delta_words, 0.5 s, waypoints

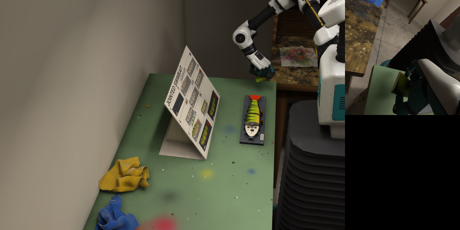R 349 1165 1696, 0 100 0, 82 0 -57, 28, tips 16 18 107, 16 77 108, 6 45 62, -10 43 56, -22 42 51. Base. Camera 1226, -3 63 78, 100 5 0

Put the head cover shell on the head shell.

R left 4 up 33 near 162 tipaway 1 cw 27 tipleft 2 close 16t500512496i502488496m500499501r500500500l501499501 B500500501
